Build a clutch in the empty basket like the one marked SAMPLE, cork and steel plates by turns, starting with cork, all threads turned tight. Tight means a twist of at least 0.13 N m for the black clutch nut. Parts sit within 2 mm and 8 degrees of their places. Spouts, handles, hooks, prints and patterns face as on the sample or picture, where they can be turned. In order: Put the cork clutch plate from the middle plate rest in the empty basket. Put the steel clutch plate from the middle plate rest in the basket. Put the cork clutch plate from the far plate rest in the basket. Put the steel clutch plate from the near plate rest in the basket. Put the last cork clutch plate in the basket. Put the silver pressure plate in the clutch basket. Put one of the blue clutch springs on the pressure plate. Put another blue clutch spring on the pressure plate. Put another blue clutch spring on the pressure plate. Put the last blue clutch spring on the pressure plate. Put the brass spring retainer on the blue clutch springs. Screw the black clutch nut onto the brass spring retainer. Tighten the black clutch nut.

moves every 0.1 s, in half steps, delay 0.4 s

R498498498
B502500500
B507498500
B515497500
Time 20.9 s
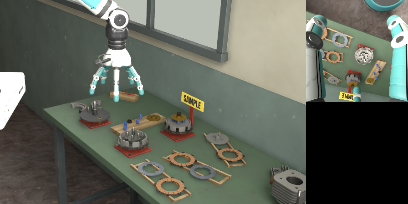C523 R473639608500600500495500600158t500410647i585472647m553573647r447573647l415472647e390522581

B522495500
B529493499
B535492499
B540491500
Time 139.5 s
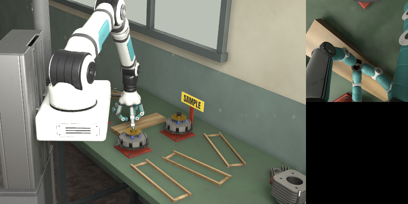C523 R481715704500600500587500550016t500484632i606466635m510513632r491513632l399467639e464577638

R507458430498428500500i493502504
R507466428498428500500
R507474426500428500500
R508478424500428500500
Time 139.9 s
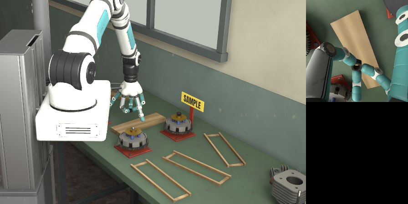C523 R482700695500600501555500584016t500484632i598468641m509513632r490513633l402468642e464561631

R508482422498428500500t500504497i498501501
R506488420498428500500
R506494420500428500500
R508498422500434500500
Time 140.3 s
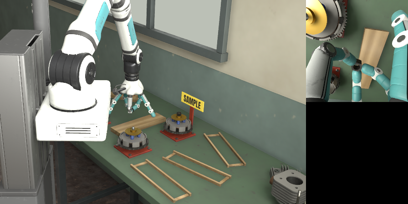C523 R484693679500600501503499600016t500484632i592470644m509513632r490513633l400467640e464549622

R507504426500442498500i498500500l501501500
R505516442500456498500
R503524462498470500500i499500500l502501501
R500522482498484500500l505502503
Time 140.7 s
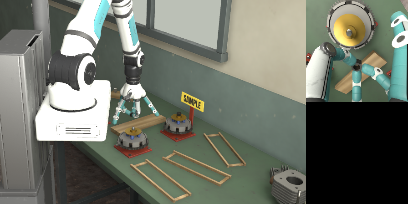C523 R485691662500600501451499587016t500484632i591471645m509513632r490513633l400467640e465541614

R499518494l506502503
hold
R500502498l504501502
R500498498l504501502
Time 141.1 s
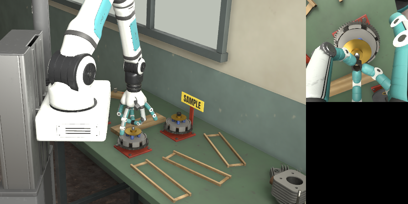C523 R487695651500600500428500569016t500484632i589471645m509513632r490513633l402468641e468540611

hold
hold
R498500498
R498502500
R500506500
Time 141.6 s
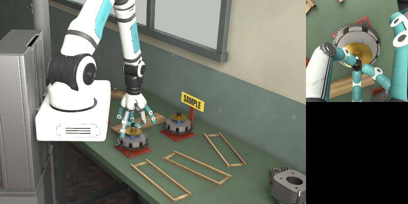C523 R487697651500600500427500568016t500484632i589471645m509513632r490513633l409471644e469541612

R500508498
R500506498
hold
hold
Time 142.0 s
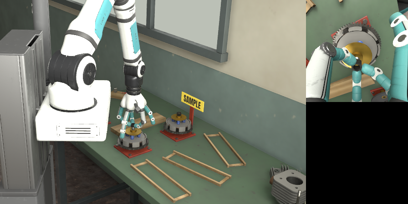C523 R487698651500600500427500569016t500484632i589471645m509513632r490513633l411471645e469542613

R500498498500502500500
R500498498500512500500
R498498498500524500500
R498498498500538500500
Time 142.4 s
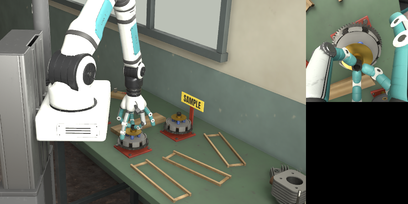C523 R487699651500600500427500569016t500485632i589471645m510513633r490513633l411471645e469543614

R500498498500552500500
R500498498500574500500
R500498498502592500500
R500498498502600500500
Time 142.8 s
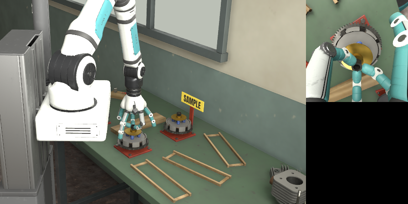C523 R487699651500600500437500577016t500484632i589471645m510513633r490513633l411471645e469543614

R498498498500602500500
R498498498500602500500
R500498498500602500500r503496497
R500498498500602500500
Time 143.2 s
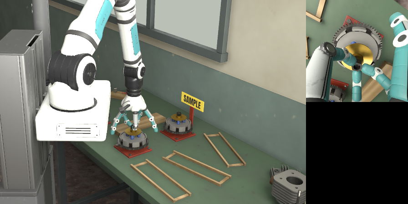C523 R487699651500600500491500600016t500485632i589471645m510513633r490513633l411471645e469543614

R498498498500602500500
R498498498500602500500
R498498498500602500500
R498498498500602500500
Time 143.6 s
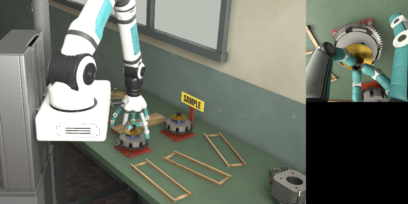C523 R487699651500600500563500577016t500484632i589471645m510513633r490513633l411471645e469543614

R498498498502602500500
R498498498502602500500
R498498498500602500500
R498500498500602500500
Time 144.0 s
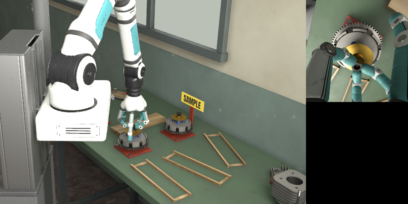C523 R487699651500600499599500511016t500485632i589471645m510513633r490513633l411471645e469543614

R498498498500602500500
R498498498500602500500
R500500498500598500500
R500498498500582500500
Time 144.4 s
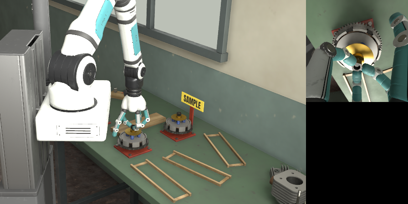C523 R487699651500600500579500438016t500485632i589471645m510513633r490513633l411471645e469543614

R498498500500562500500
R498498500500534500500
hold
hold
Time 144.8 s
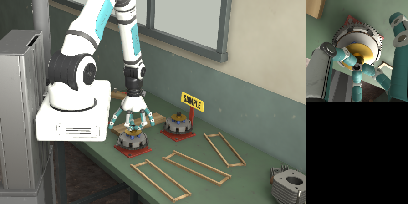C523 R487699651500600500516500401016t500484632i589471645m510513633r490513633l411471645e469543614

Rt500502499m497497498r502497498
R500496498t500501499m499499499r501499499
Rt500499500m500501500r500501500
R500496498
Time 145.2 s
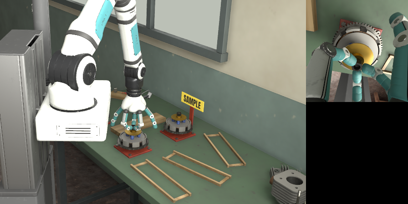C523 R487699651499600500494500400016t500485632i589471645m510513633r490513633l411471645e469543614

R498494498500494500500t500499500m501501500r499501500
R498494498500486500500
R498496498500466500500t500497499m502502499r498502499
R500496498500444498500t500494499i508497496m504505499r496505499l492497496
R500496500500422498500t500490500i516495491m505507500r495507500l487496492
R498496500500406500500t500489501i516495490m506509500r494509500l487496492
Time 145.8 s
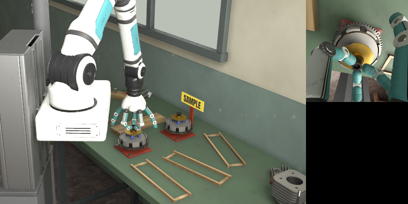C523 R487699651499600500497500400019t500483632i589471645m511515633r490515633l411471645e469543613

R498496498500398500500t500489504i514496490m506509503r493509503l487496491
R500494498500396500500t500490506i509497492m507510507r493510507l489497492
R500494498500394500500t500489511i506498495m507510511r493510511l491497493
R500496498500396500500t500489511i504499497m507509511r493509511
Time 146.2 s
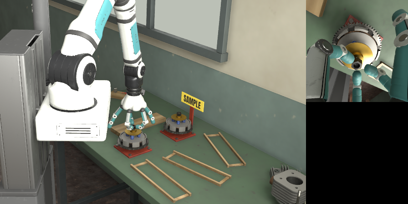C523 R487698651500600500536500407031t500477632i596468641m514519632r486519632l405469642e469542613

R498498498500396500500t500490507m506508507r494508507l497499497
R498496498500396500500
R498496498500396500500
R500498498500396500500l497499497
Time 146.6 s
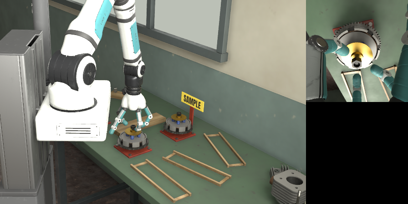C523 R487697651500600500592500460059t500463639i610464631m522530640r478531640l390465632e469542613

R500498498500396500500t500499500l497499497
R498498498500394500500l496499496
R498498498500394500500l497499497
R499498496500396500500
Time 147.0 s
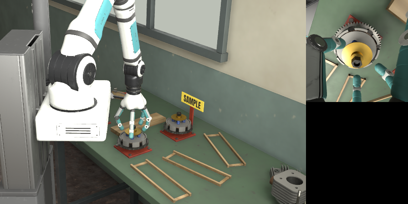C523 R487697651500600500593500537078t500453646i613464629m528538646r472538647l390464632e468541612

R497498496500396500500
R493498493500396500500
R493498493500396500500l498499498
R493498493500396498500
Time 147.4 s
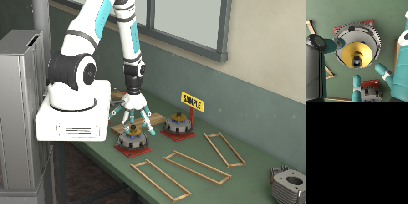C523 R487697651500600500538500592079t500452646i613464629m528538647r472538647l389464631e469541612

R493500493500396498500
R493500493500396500500l500500499
R493498493500396500500
R493498493500396500500
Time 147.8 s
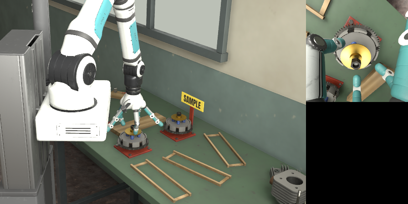C523 R486697650500600500461500592079t500452646i613464629m528538647r472538647l388464630e468541612

R493498493500394500500
R493498493500396500500l498499498
R493498493500408500500l498499498
R493498491500422500500
